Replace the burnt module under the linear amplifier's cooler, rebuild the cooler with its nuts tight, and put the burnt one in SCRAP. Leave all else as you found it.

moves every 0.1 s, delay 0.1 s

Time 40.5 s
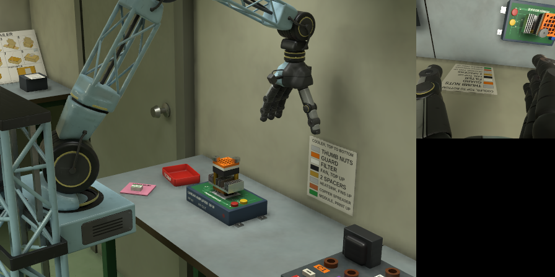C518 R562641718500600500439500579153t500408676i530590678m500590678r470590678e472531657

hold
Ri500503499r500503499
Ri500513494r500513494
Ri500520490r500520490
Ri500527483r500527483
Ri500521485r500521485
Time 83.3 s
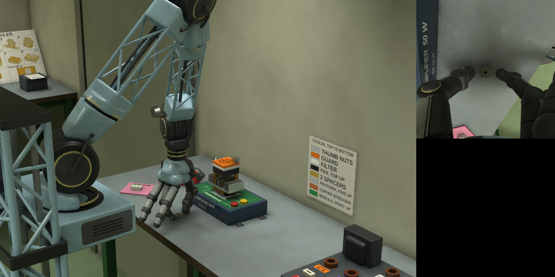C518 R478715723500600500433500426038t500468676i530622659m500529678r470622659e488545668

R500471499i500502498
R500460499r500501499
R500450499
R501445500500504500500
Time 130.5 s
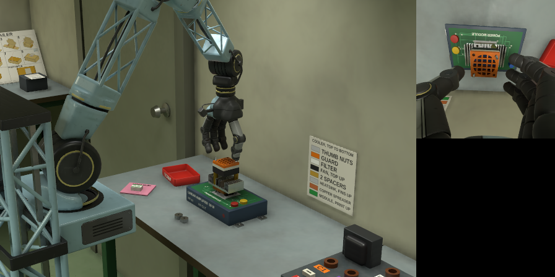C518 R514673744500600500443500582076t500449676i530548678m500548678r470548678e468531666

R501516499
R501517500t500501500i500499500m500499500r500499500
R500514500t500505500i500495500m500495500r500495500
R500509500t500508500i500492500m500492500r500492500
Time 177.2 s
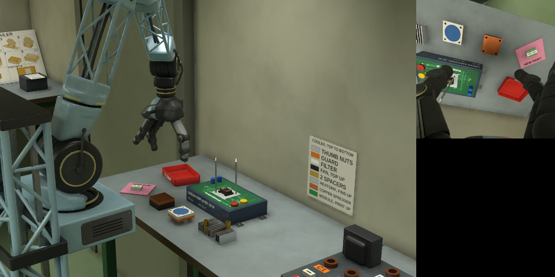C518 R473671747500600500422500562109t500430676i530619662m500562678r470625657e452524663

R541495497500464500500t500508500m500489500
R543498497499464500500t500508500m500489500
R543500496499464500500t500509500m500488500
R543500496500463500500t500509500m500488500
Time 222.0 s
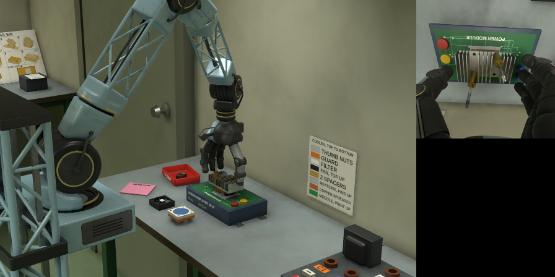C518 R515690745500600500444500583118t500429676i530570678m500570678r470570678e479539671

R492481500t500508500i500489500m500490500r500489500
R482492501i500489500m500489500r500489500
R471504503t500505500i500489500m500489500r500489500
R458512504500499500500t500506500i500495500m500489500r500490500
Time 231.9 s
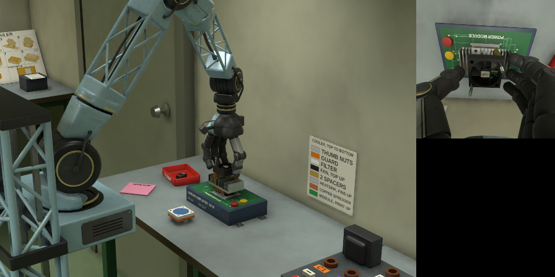C518 R515686744500600500443500582075t500450676i530548678m500548678r470548678e476537669

R500487499
R499479499
R499476499
R495482497
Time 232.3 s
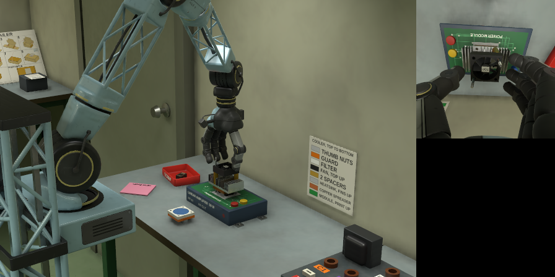C518 R515679744500600500443500582075t500450676i530548678m500548678r470548678e474535667

R489493493
R480507486
R472518480
R464525475
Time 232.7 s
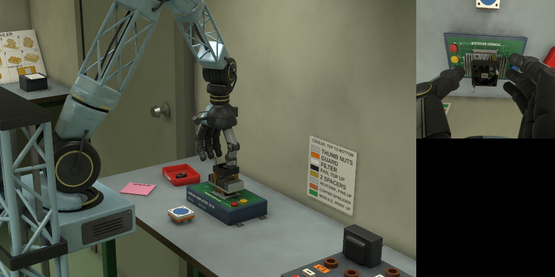C518 R508679740500600500443500582075t500450676i530548678m500548678r470548678e469531664

R458529471
R455530469
R456530470
R463529474
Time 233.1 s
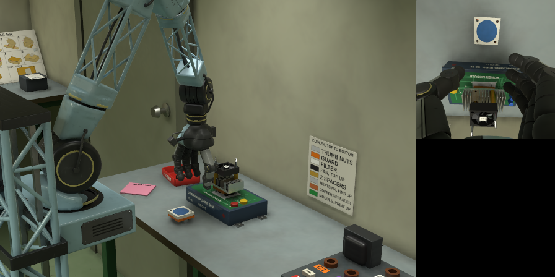C518 R488693726501600500444500583075t500450676i530548678m500548678r470548678e462528664

R472528481
R484524489
R494518496
R499510499
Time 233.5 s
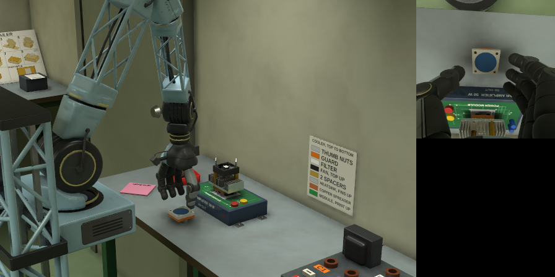C518 R480704720500600500444500583075t500450676i530548678m500548678r470548678e463530670

hold
hold
hold
R500506500
R500512500
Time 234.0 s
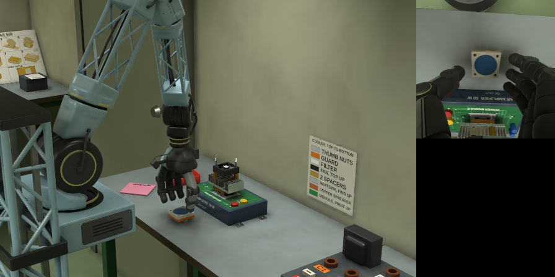C518 R480705720500600500443500582075t500450676i530548678m500548678r470548678e464531672

R500516501
R500516500t500502500i500498500m500498500r500498500
R500513500t500505500i500495500m500495500r500495500
R500508500t500509500i500491500m500491500r500491500
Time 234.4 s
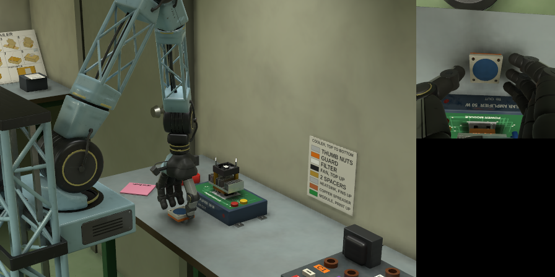C518 R480712720500600500444500583074t500450676i530547678m500547678r470547678e467535678

Rt500511500i500489500m500489500r500489500
R500501500t500503500i500499500m500499500r500499500
Rt500504500i500498500m500498500r500498500
Rt500506498i500497499m500497499r500497499
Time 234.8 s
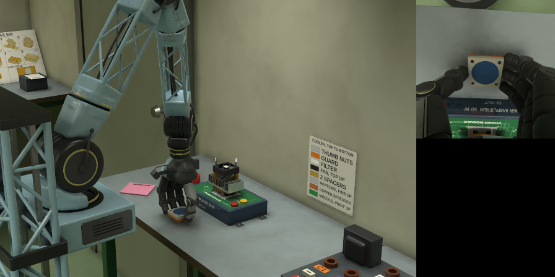C518 R480713720500600500443500582059t500458676i530540678m500540678r470540678e467536679

Rt500508498
Ri500496499m500496499r500496499
Rt500507499i500495499m500495499r500495499
hold
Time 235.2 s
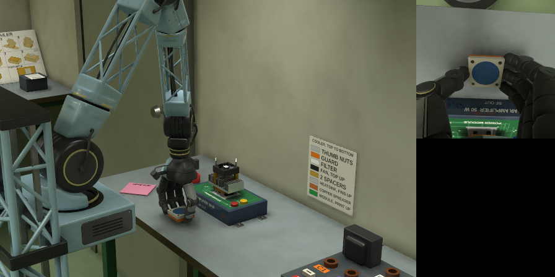C518 R480713720500600500443500582056t500460675i530539678m500539678r470539678e467536679

Ri500496500
Rm500496500r500496500
R500498500
R500494500
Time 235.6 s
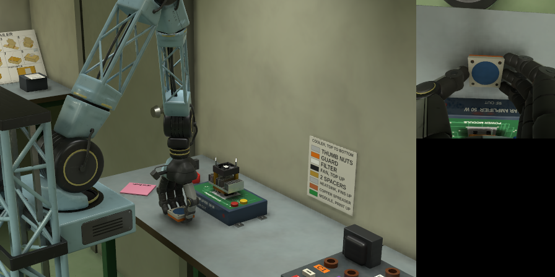C518 R480713720500600500443500582056t500459675i530539678m500539678r470538678e467536679

R500489499
R500483499
R500476500
R500467500
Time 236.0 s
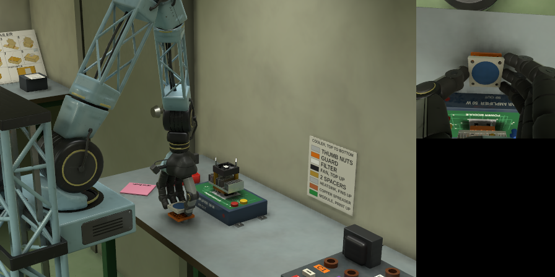C518 R480705720501600500444500583056t500459675i530539678m500539678r470538678e464531672

R501459500
R504453502
R509452506
R518458512
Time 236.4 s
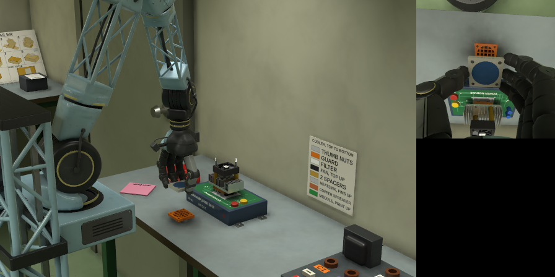C518 R482686721501600501443500582056t500459675i530539678m500539678r470538678e453523658

R527466518
R537475525
R543482530
R545487531
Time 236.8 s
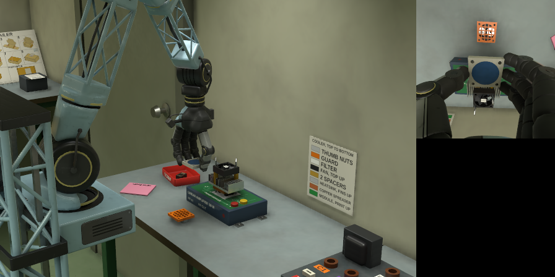C518 R496674731500600500443500582056t500459675i530539678m500539678r470538678e456524657

R543489529
R537490525
R530492520
R521495514
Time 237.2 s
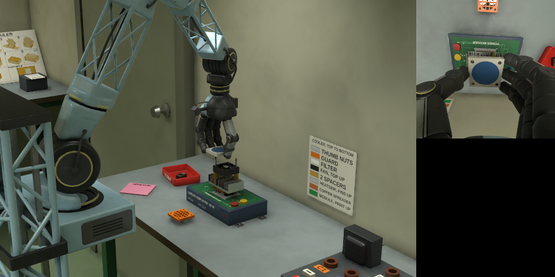C518 R511670742499600500443500582056t500459675i530539678m500539678r470538678e465529661

R513496509
R506498504
R502499502
hold
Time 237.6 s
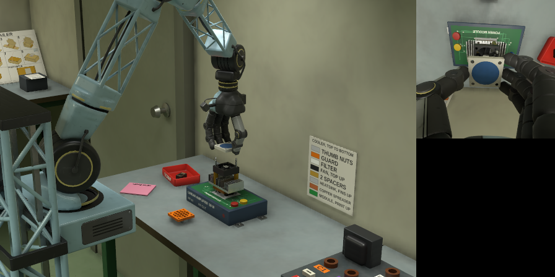C518 R516668745500600500443500582056t500459675i530539678m500539678r470538678e469531663

hold
R497506498
R496512497
R497515497
R499515499
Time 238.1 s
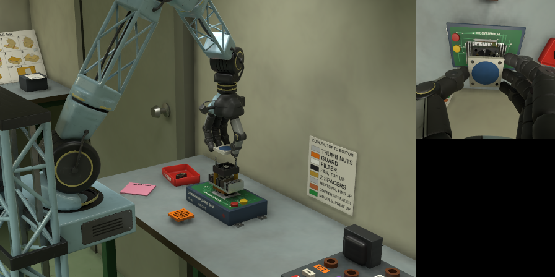C518 R515672744500600500443500582056t500459675i530539678m500539678r470538678e470532664

R499513499
R500511500
R500509500
R500508500
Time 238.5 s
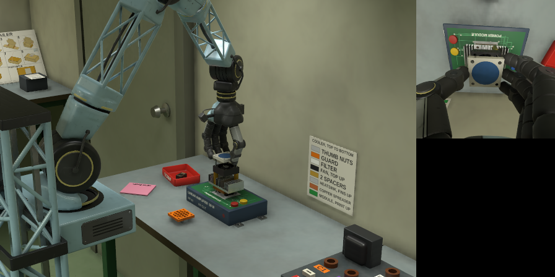C518 R515677744500600500443500583056t500459675i530539678m500539678r470538678e472533666

R500505500
hold
hold
R500504500e505503499
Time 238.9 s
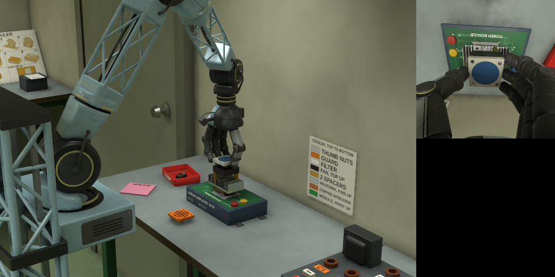C518 R515679744500600500443500582056t500459675i530539678m500539678r470538678e473534667

R500508500
R500509500
R500507500
hold
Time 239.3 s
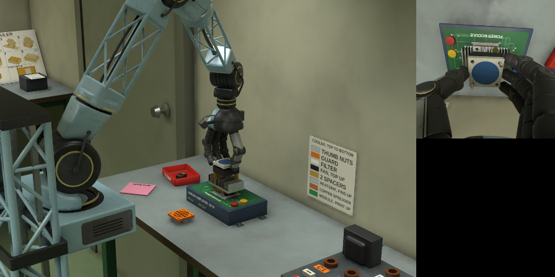C518 R515682744500600500444500583056t500459675i530539678m500539678r470538678e475535667

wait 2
Rt500505499i500497499m500497499r500497499
Rt500502500i500499500m500499500r500499500
Rt500499500i500501500m500501500r500501500
hold
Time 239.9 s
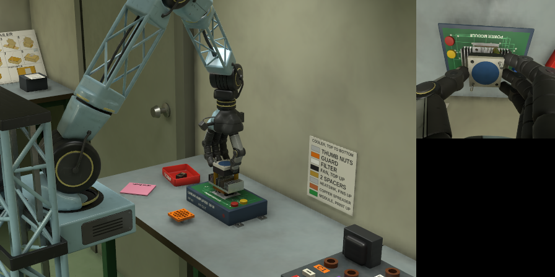C518 R515683744500600500443500582059t500458676i530540678m500540678r470539678e475536667

Rt500499500i500501500m500501500r500501500
Rt500499500i500501500m500501500r500501500
Rt500497500i500503500m500503500r500503500
Rt500493500i500507500m500507500r500507500
Rt500492500i500508500m500508500r500508500
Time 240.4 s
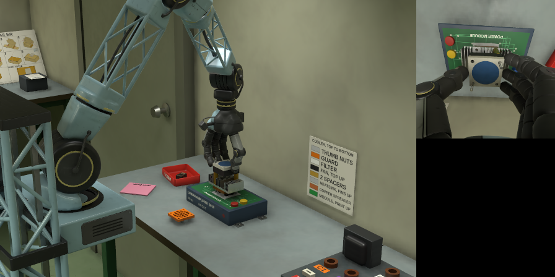C518 R515683744500600500443500582062t500456676i530541678m500541678r470541678e475536667

Rt500494500
hold
hold
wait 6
R500494500
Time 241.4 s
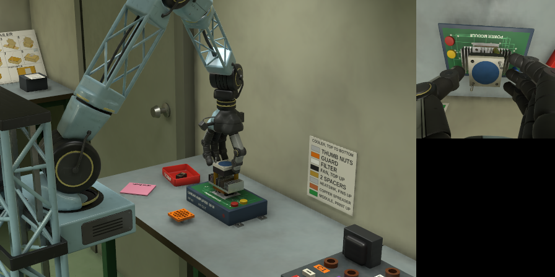C518 R515683744500600500443500582076t500450676i530548678m500548678r470548678e475536667

R500488500
R500482499
R499479499
R496483498
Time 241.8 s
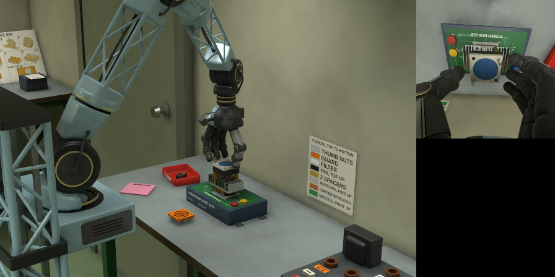C518 R515678744500600500443500582076t500450676i530548678m500548678r470548678e473534665

R492490495
R486502490
R480512486
R471521480
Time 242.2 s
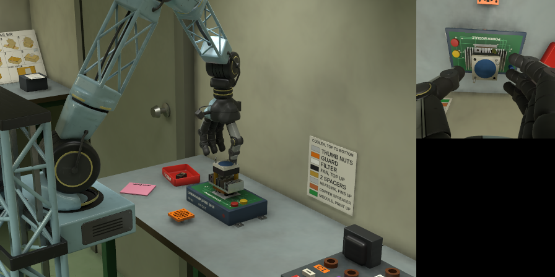C518 R510675741500600500443500582076t500450676i530548678m500548678r470548678e467530662

R465526476
R461529474
R460530473
R461530473
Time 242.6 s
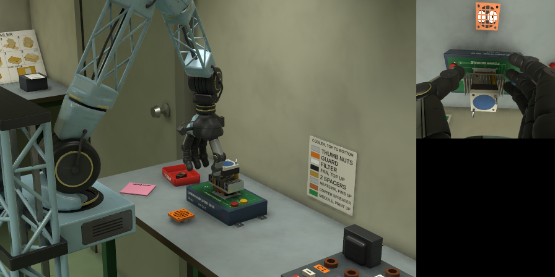C518 R495687731500600500443500582076t500450676i530548678m500548678r470548678e463528663

R464530474
R473531481
R483531489
R492526495
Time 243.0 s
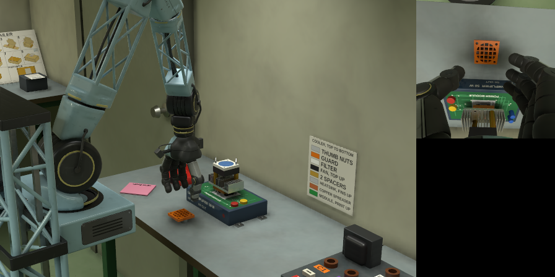C518 R482698722501600501444500583076t500450676i530548678m500548678r470548678e462529666

R497517497
R499508499
hold
hold
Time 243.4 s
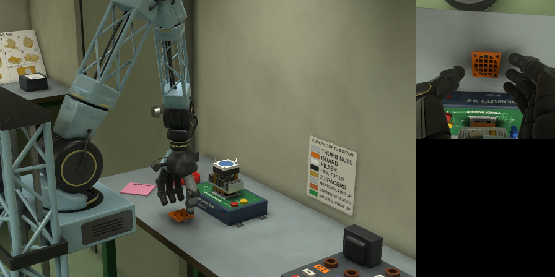C518 R480707720500600500443500582076t500450676i530548678m500548678r470548678e465532673

hold
R500506500
R500513501
R500516501
